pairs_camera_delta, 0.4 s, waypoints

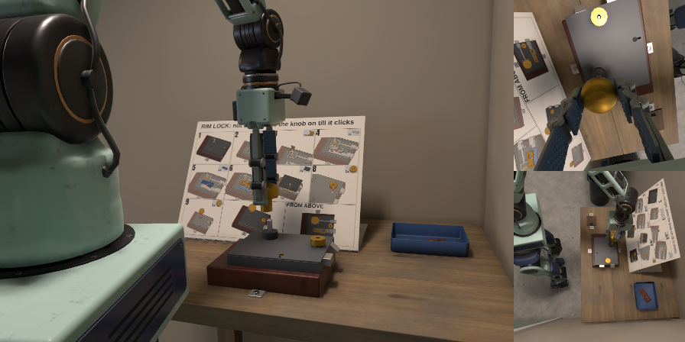R 16 35 756, 5 99 16, -35 17 -92, 47. Base. Camera 304, -5 -99 -16

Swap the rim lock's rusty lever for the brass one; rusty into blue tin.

position x=+6 y=+12 z=+0 rotation rx=-0.1 ry=+0.1 rz=-0.2 grip=-13 | base forward=+0 left=+0 turn_left=+0.0
